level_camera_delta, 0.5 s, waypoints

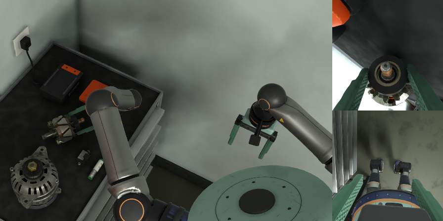R 357 1072 681, 0 100 0, 90 0 -44, 80. L -144 1372 926, -80 60 -7, 46 54 -71, 61. Camera 1418, 10 80 59, 99 -12 0

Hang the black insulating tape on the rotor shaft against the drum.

R500500500 L497500499491499493490
